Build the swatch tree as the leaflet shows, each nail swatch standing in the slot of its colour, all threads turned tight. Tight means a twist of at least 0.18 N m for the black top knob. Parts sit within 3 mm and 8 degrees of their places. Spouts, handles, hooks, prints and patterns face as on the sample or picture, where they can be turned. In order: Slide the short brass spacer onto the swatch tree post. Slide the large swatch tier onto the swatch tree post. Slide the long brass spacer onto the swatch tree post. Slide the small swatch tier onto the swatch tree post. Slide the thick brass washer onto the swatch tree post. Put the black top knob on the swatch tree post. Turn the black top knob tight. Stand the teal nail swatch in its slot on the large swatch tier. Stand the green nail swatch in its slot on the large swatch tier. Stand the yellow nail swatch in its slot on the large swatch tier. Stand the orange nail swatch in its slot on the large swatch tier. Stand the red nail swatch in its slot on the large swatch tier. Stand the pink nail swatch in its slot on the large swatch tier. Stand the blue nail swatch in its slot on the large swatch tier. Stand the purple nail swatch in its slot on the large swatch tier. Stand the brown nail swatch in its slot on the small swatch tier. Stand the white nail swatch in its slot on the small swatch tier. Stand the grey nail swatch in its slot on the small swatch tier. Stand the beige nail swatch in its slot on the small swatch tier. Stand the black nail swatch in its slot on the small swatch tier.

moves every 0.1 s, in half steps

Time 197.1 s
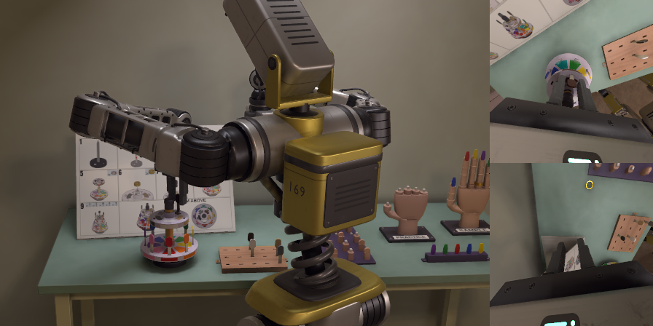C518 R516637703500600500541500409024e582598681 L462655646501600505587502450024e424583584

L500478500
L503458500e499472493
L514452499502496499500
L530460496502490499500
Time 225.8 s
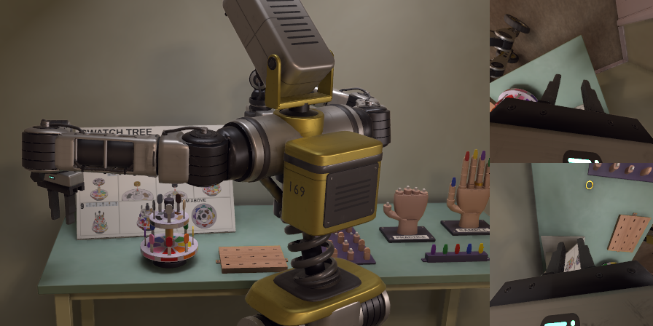C518 R516637703500600500541500409024e582598681 L395657616500600500415500553040e410590546

L490502498
hold
hold
hold
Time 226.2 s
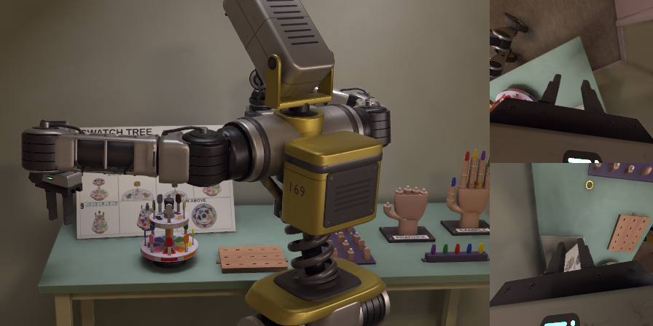C518 R516637703500600500541500409024e582598681 L394657615500600500415500552040e410590546

hold
hold
hold
hold
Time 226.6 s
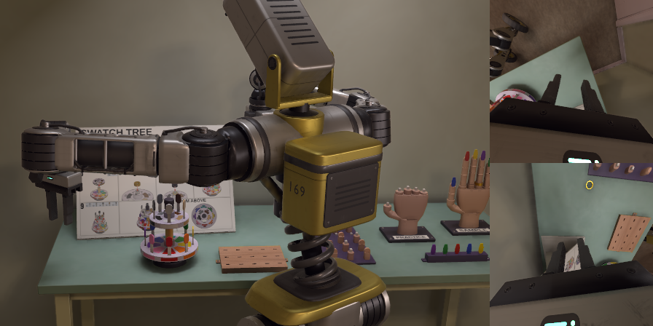C518 R516637703500600500541500409024e582598681 L394657615500600500415500552040e410590546

done
